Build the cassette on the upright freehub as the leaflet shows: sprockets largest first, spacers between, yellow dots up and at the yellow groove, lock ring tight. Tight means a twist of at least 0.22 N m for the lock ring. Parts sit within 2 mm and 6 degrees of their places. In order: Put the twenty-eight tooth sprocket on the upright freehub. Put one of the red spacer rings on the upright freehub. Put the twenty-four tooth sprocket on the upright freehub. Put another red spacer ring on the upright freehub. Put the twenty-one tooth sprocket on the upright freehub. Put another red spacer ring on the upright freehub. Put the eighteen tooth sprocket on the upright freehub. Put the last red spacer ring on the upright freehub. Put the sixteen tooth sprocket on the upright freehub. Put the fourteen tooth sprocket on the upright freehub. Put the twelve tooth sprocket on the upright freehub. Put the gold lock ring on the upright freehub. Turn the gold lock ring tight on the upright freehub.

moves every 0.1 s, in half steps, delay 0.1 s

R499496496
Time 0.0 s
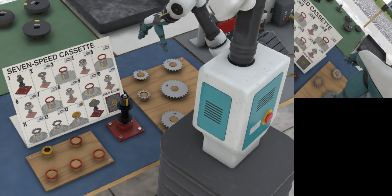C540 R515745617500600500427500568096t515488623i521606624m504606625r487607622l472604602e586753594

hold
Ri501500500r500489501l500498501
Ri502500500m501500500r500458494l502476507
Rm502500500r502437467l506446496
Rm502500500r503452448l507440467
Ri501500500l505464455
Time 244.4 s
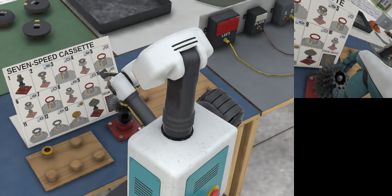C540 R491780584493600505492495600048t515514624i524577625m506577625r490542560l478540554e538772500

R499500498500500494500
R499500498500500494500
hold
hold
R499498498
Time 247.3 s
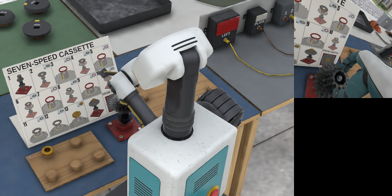C540 R491780584494600503492496600048t515513624i523577625m506576625r490542560l478540554e537771501

R497498497500500494500
R497498497500500494500
R497498497502500493500
R499498498502500493500
R499498498500500494500
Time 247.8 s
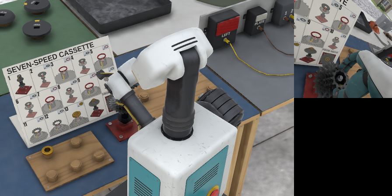C540 R491780584499600504491496600048t514513624i523577625m506576625r490542560l478540554e534771500

hold
hold
Rt501504500m500498500
Rt500501500i500499500m500499500
Rt500499500i500501500m500501500
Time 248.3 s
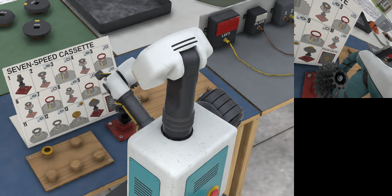C540 R491780584501600504491496600049t514513624i523577625m506576625r490542560l478540554e533771500

Rt500497500i500504500m500503500
Rt500496500i500505500m500505500
hold
Rt500499500i500503500m500504500r500500501l500500501
Rr500499503l500500502
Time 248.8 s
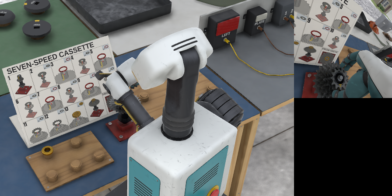C540 R491780584501600504491496600058t514509624i523582625m506581625r490542560l478540554e533771500

R499494498r500499504l500500503
R499480498t501501500r500499503l500500502
R499464498r500500502l500500502
R499460496r500500502
R499466496m500501500
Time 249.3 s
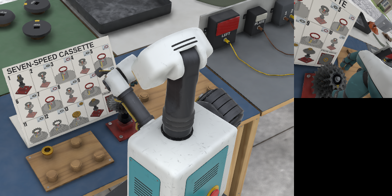C540 R491776584501600504491496600059t515510624i523583625m506583625r490540564l478540558e532770501

R501480496l501500501
R501490498
hold
R499496498l500499501
hold
R490496493t500503500i500498500m500499500
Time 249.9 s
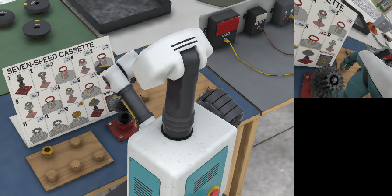C540 R491773584501600504491496600059t515510624i523583625m506584625r490540566l479540559e531769503

R477496484t500509500i500496500m500497500r500500499l500500499
R457498471500490500500t500503500i500498500m500499500r499500500l501500500
R439500461502476499500t500508500i500496500m500496500r500500499l501500499
R431502455502460499500t500497500i501500500m500499500r500500501l500500501
R434504456500450500500i500501500
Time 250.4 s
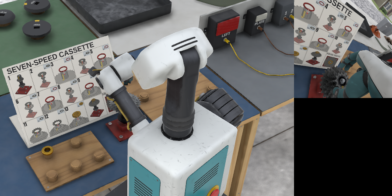C540 R483773579501600504484496599050t515516624i523580625m506581625r490540565l479539559e524769498

R437506459498442501500
R440508463498440501500
R440508463499440502500
R441510460501440502500
R441512460501440502500
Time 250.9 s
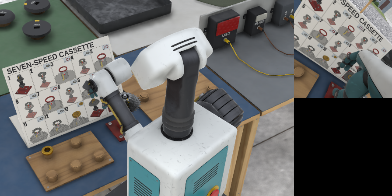C540 R467776570499600504440497580053t515513624i523581625m506581625r490540566l478539560e519769493

R439516461498440501500
R440516463498442501500
R442518464498442501500
R444520464500440500500
R444522464500440500500
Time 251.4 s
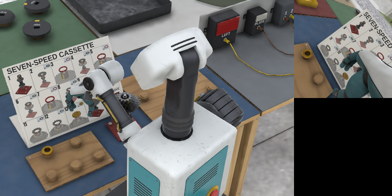C540 R452780561498600502409497540053t515513624i523581625m506581625r490540566l478539560e515767493

R444524464498440501500
R444528464498440501500
R447530465500440500500
R447532465500442500500
R447538467500444500500
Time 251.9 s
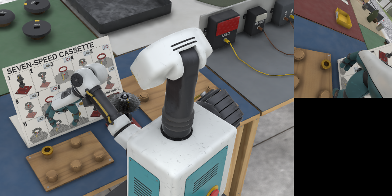C540 R438788553498600500401498489053t515513624i523581625m506581625r490540566l478539560e508761498

R445548466500448500500
R452554468501462502500
R461554471501480502500
R476546482
R489534489
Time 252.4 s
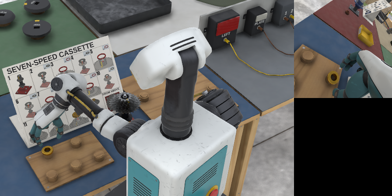C540 R426801545498600499412498453053t515513624i523581625m506581625r490540566l478539560e499753501

R496520495500500500500
hold
hold
hold
R501504498
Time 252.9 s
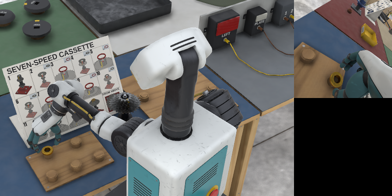C540 R424806544498600499412498453053t515513624i523581625m506581625r490540566l478539560e498751502

R501512498
R501518498
R499516498
R499512498
R499508498
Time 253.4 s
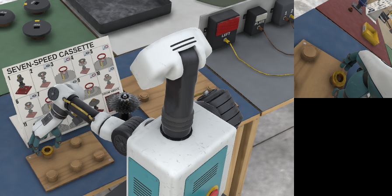C540 R424810544498600499412498453053t515513624i523581625m506581625r490540566l478539560e498751502

hold
hold
hold
Rt500506500i500494500m500495500
Rt500512500i500488500m500489500
Rt500504500i500495500m500495500
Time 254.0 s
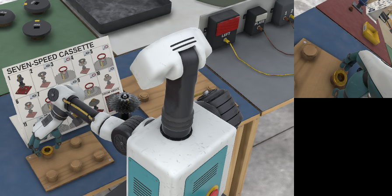C540 R424811544498600499412498453051t515514624i523580625m506580625r490540566l478539560e498751502

Rt500505500i500499500m500499500r500500498l501500499
Rt500504499i500499500m500499500r500500497l501500497
Rt500505499r500500497
Rt500504500i500497500m500497500r500500497l500500497
Rr500500497
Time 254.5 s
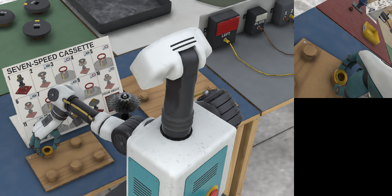C540 R424811544498600499412498453036t515522624i524573625m506573625r490540564l479539557e498751502

Rr500501498l500501498
R501494498t501505499i500496499m500497499r500501498
R501488498t501506499
R501480498
R499476496
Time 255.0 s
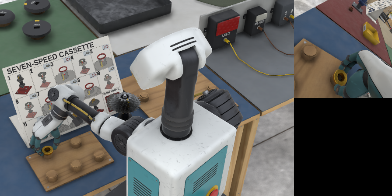C540 R424810544498600499412498453035t515522625i524572625m506572625r490541560l479540555e498751502

R499482496l500500499
Rr500501499
hold
Rt501507499
hold
R501486498
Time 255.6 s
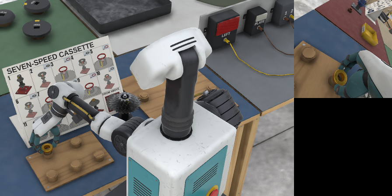C540 R424808544498600499412498453035t515523625i524572625m506572625r490542559l478540554e498751502

R501470498
R507448502
R516428506500502500500
R529412515500504500500
R543406521500508500500
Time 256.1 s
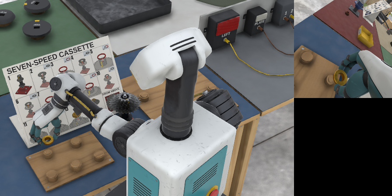C540 R426797546498600499411498454034t515523625i524572625m506572625r490542559l478540554e499752501

R554406531500510500500
R564412536499510498500
R569420539499510498500
R574428542499510498500
R579434545499510498500
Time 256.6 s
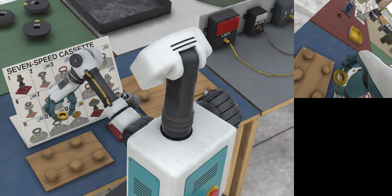C540 R441775554498600500408498461034t515523625i524572625m506572625r490542559l478540554e506755507

R582440548499510498500
R586448549500510500500
R591454551498510501500
R591464551498508501500
R592472553500510500500
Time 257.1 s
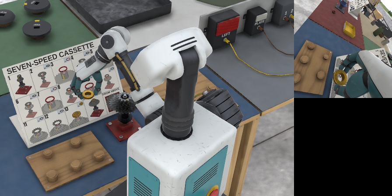C540 R462763567498600500405498469034t515523625i524572625m506572625r490542559l478540554e523754520

R592488553499510498500
R594504553499510498500
R586522547500508500500
R573544540500506500500
R552556529
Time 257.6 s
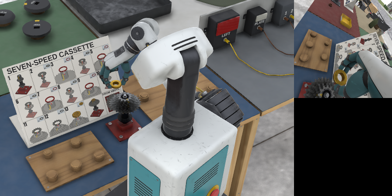C540 R485764580498600500403498477034t515523625i524572625m506572625r490542559l478540554e547751531

R530558517
R514550506
R506536500
R501520498
hold
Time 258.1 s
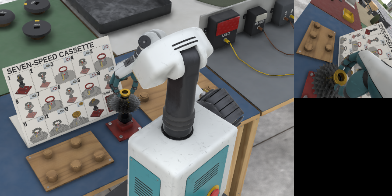C540 R491777584498600499403498477034t515523625i524572625m506572625r490542559l478540554e556752530

hold
hold
R499498498
R499500496
R499500496
hold
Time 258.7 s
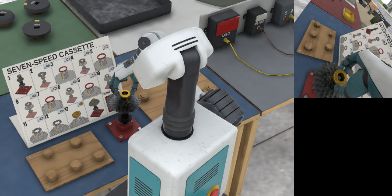C540 R491778584498600499403498477034t515523625i524572625m506572625r490542559l478540554e555752529

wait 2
R501498498502500499500
hold
R499500498
R499500496
R499500496500504500500
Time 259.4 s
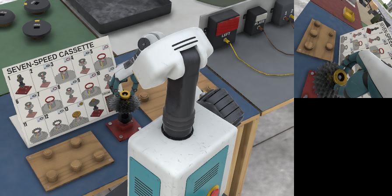C540 R491778584499600500403499477034t516523625i524572625m506572625r490542559l478540554e555753529

R501498496500516500500
R501498498500530500500
R501498498500538500500
R499498496500540500500
R499498496500540500500
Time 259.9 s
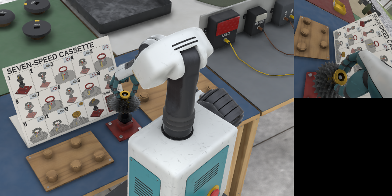C540 R491779584499600500400499498034t515523625i524572625m506572625r490542559l478540554e559755527

R499498496500540500500
R499498498500542500500
R499496498502538499500
R499494496502524499500
R499492498500510500500
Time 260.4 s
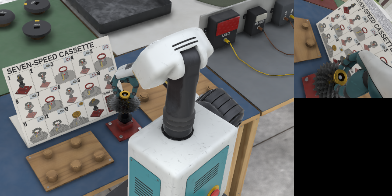C540 R491778584499600501405499531034t515523625i524572625m506572625r490542559l478540554e562759521

R499492498500502500500
hold
hold
hold
R499496496500526500500
R499496496500554500500
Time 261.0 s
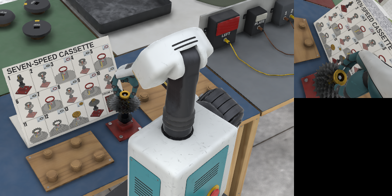C540 R491778584499600501406499534034t515523625i524572625m506572625r490542559l478540554e562760521

R499498496500580500500
R499496496500594500500
R499496496502592499500
R499496496501582498500
R499496496501554498500
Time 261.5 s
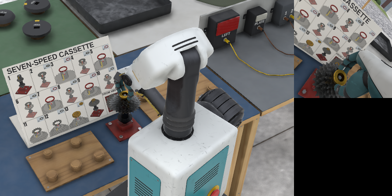C540 R491778584499600501450498586034t515523625i524572625m506572625r490542559l478540554e549768509

hold
hold
hold
Rt502506499i499497500m500498500
Rt501503500i499498500m500499500
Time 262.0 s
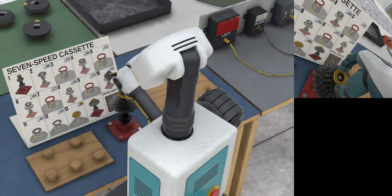C540 R491778583500600502465499594034t515523625i524572625m506572625r490542559l478540554e541770505

Rt500499500i500501500m500501500
Rt499497500i500503500m500503500
R499498498t500496500i500504500m500504500
hold
Rt500497500i500501500m500501500r500500502l500500502
Rl500499504
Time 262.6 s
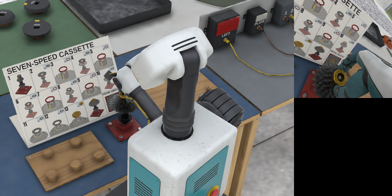C540 R491778584500600502465499594042t515519625i524576625m506576625r490542559l478540554e541770505

hold
R510496512r500500502l501499503
R519494530
R496494522r500500502
R452496493r500500502l500500501
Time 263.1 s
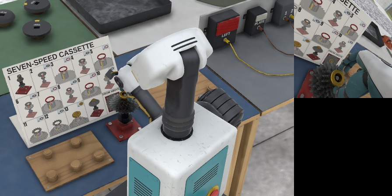C540 R493778586500600502465499594044t515517625i524576625m506576625r490542563l479539558e544769507

R444496464
R473496447t506508500r500499501
R526498468r500499501
R566500500t501502500
R561498533t500499500r500499501
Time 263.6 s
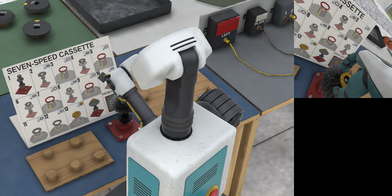C540 R487778581500600502465498593044t515518625i524576625m507578626r490541565l479539559e537771502

R527498546i499499500m499495499
R472496526m500499500
R429496493
R435496460
R471496448t506507500
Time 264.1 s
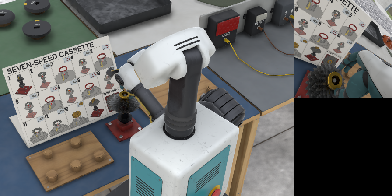C540 R490778587500600501465499594050t510512624i524576626m506576625r490540566l479539559e539769507

R529498469
R571500503t500502500
R563496532
R525496545t500499500m499495499
R470496525m500499500
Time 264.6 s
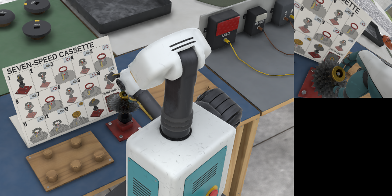C540 R495778584500600502465498593045t515518625i524579626m507577626r490540566l479539559e547770506

R429496493
R435496462
R471496448t506506500
R531498469t503506500
R571500503t500502500
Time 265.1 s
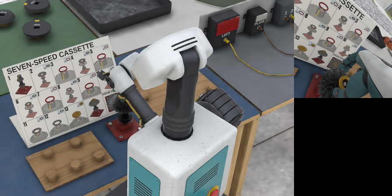C540 R485778582500600502465499594045t515516624i524576626m507576626r490540566l479539559e535770503

R563496534
R525498545m499495499
R470496525
R427496491
R435496462m500501500
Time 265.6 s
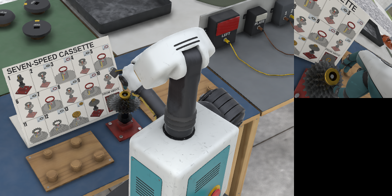C540 R494778588500600501465499594043t515518624i524576626m506576625r490540566l479539559e544769508

R473496449t507506500
R531498471
R571498503t501501500
R563496534m500498500
R525496545m499495499
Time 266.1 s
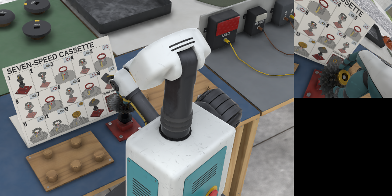C540 R491778582500600502464498593047t516518624i524578626m507581626r490540566l479539559e543771504

R470496525
R427496491
R435496462
R473496449
R531498471t503505500
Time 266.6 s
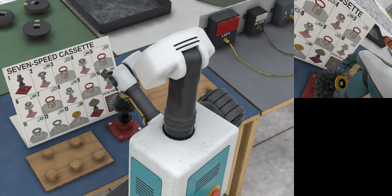C540 R486778584500600501464499593048t513513625i524576626m506576625r490540566l479539559e535769505

R571500503t500501500
R563498534m500499500
R525498545m500496500
R470494525m500499500
R429494491
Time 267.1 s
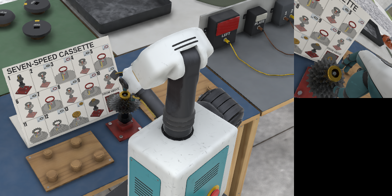C540 R495779586500600502465499594044t515518625i524577626m506576625r490540566l479539559e547769508

R435496462
R473496449t506506500
R531498471t503505500
R571500503t501501500
R563498532
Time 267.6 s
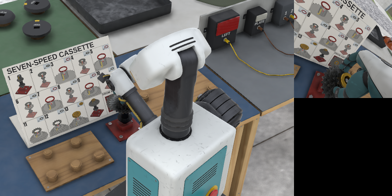C540 R487778580500600502465498594045t515517624i524576626m506578626r490540566l479539559e538771502

R525496545
R468494526
R428496493
R435498462
R473496449t506507500
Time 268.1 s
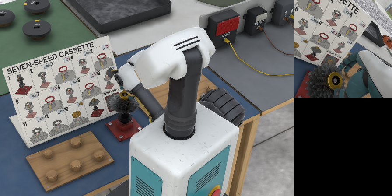C540 R490779587500600501465499594050t510511624i524576626m506576625r490540566l479539559e539769507

R531498469
R571498503
R553498519
R504498513
R473498501i499495499
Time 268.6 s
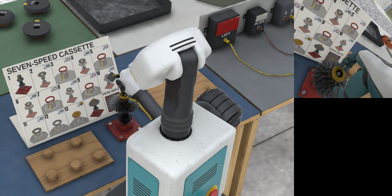C540 R494778583500600502465498593046t515518624i524580626m506577625r490540566l479539559e546770505

R476496496t500499500
R491496496i500499500
Ri500501500
hold
hold
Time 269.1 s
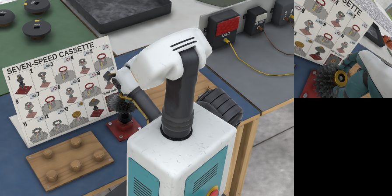C540 R490779583500600502465499594044t515517624i523575625m506576625r490540566l479539559e541770505

R513496517
R517496531
R483496515
R446496484t500502500
R450496456t502505500
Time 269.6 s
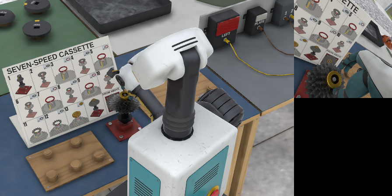C540 R492779588500600501465499594048t513514624i523576625m506576625r490540566l479539559e542769508

R487496452t505509500
R541500476t502505500
R570498512t500501500
R554498537t500499500
R512498542i500497500
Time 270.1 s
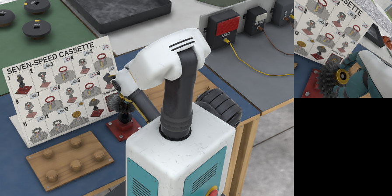C540 R492778582500600502464498593045t515519624i524579625m507579626r490540566l479539559e544771504

R455496517
R425496484
R444496455
R487496452t507507500
R544500479t502504500
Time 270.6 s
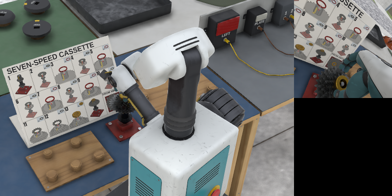C540 R486778584500600501465499593047t513514624i524576625m506576625r490540566l479539559e535769504

R572498513t500501500
R556498538
R512498542m500497499
R455496517m500499500
R424496482
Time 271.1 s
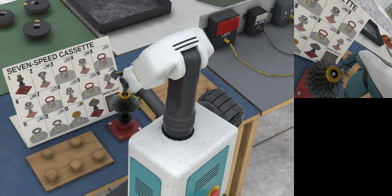C540 R495779587500600502465499594043t515518624i524576625m506576625r490540566l479539559e547769508

R444496455
R489496451t507507500
R544500478t503504500m500501500
R572498513t501501500
R554498539m499494499
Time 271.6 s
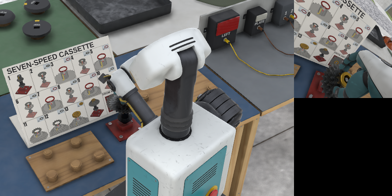C540 R488779581500600502464498593046t515518624i524576625m507581626r490540566l479539559e539771502

R512498542t499500500m499494499
R455494517m500499500
R424494482
R444496455t503501500
R489496451t508507500
